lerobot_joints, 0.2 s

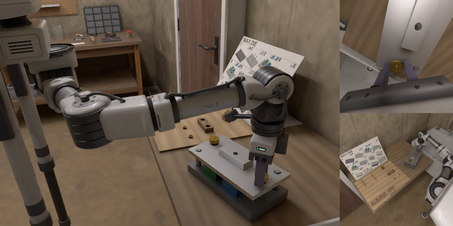R joints 84 93 -83 76 91 -97 -142, 661 -438 97, 0 0 -100, 72 70 0, 37. Torso joints 613. Base. Camera 305 -868 519, 28 86 -43, 94 -33 -5
{"j1.pos": 84.0, "j2.pos": 92.8, "j3.pos": -83.4, "j4.pos": 75.8, "j5.pos": 91.2, "j6.pos": -97.2, "j7.pos": -142.2, "grip.pos": 34, "t1.pos": 612.5, "forward.pos": 0.0, "left.pos": 0.0, "turn_left.pos": 0.0}

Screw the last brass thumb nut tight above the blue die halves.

{"j1.pos": 84.0, "j2.pos": 92.5, "j3.pos": -83.0, "j4.pos": 75.8, "j5.pos": 90.8, "j6.pos": -97.5, "j7.pos": -149.2, "grip.pos": 0, "t1.pos": 612.5, "forward.pos": 0.1, "left.pos": 0.1, "turn_left.pos": 0.0}
